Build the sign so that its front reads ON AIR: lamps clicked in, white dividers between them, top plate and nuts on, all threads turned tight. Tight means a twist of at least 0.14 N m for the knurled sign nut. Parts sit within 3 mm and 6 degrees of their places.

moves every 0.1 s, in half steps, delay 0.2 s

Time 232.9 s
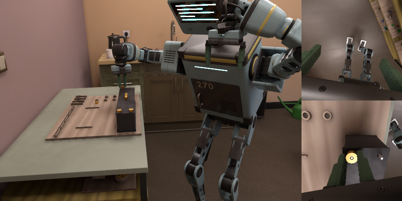C520 R453606604500600500599500514020e487573670 L566550474500600500421500561110e630531449

R500498500
R500498500498492500500
R500500500500454500500
R500502500500412500500
R500502500500392500500
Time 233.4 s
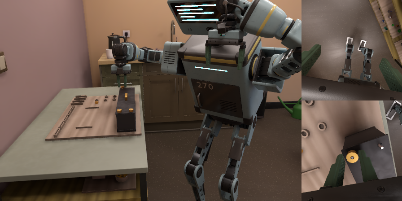C520 R453606604500600499600500502027e487572670 L566550474500600500421500561110e630531449

R500500500500388500500e500502500
R500500500500388500500
R500502500500388500500
R500502500500390500500e500498500
R500500500500388500500
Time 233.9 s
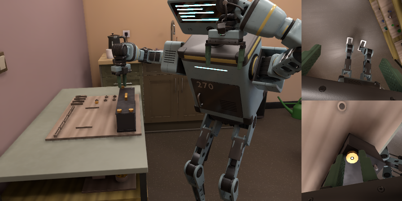C520 R453606603500600500551500586027e487573670 L566550474500600500421500561110e630531449

R500500500500388500500
R500500500500388500500
R500500500500388500500e500500502
R500502500500388500500
R500500500500388500500
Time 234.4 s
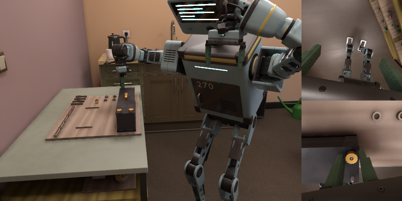C520 R453606603500600500452501588027e487573670 L566550474500600500421500561110e630532449

R500498500500390502500e500500498
R500502500500388500500
R500502500500388500500
R500502500500388500500
R500500500500388500500e501496504
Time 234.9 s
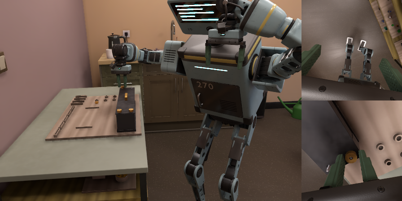C520 R453606604501600500400501502027e487574670 L566550474500600500421500561110e630531449

R502500500500390500500
R500500500500396500500
R498500500500434500500
R500502500500476500500
hold
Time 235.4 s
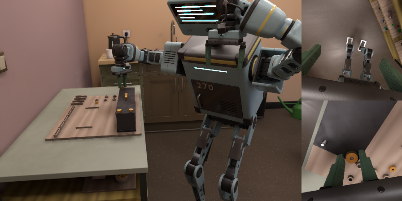C520 R453606604501600500443500418027e487575670 L566550474500600500421500561110e630532449

R500500500500500500473
hold
hold
hold
R500500500500508500500
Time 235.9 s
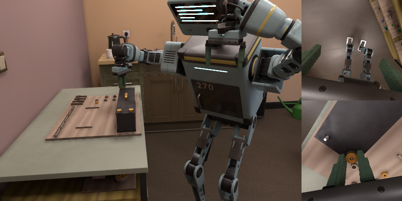C520 R453607604501600500447500415021e487575670 L566550474500600500421500561110e630532449

R500500500500548500500
R500500500500590500500
R500500500500606500500e503494505
R500500500500612500500
R500500500500612500500
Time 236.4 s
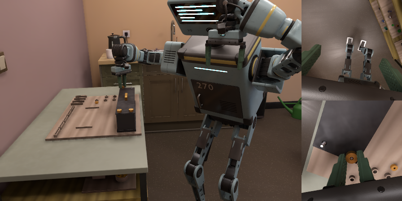C520 R453607604501600500415500447020e487574670 L566550474500600500421500561110e630532449

R498500500500610500500
R498500500500612500500e500494500
R498500500500612500500
R498500500500612500500
R498500500500612500500
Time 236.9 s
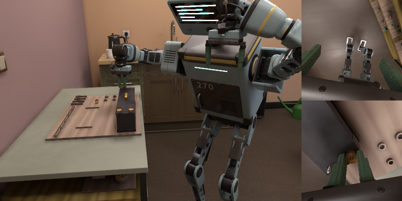C520 R454607604500600500411501546020e487574670 L566550474500600500421500561110e630531449

R498500500500612500500e498494498
R498500500500614500500
R498500500500612500500
R498500502500612500500e498496498
R498500502500612500500
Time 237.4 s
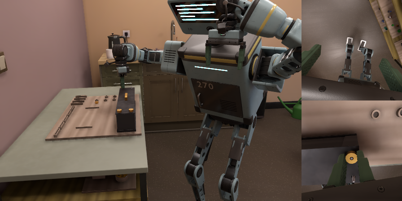C520 R454607603500600500496500600020e487574670 L566550474500600500421500561110e630531449

R498500502500612500500
R498500502500610500500e500494500
R498500502500612500500
R498500502500614500500
R498500502500604500500
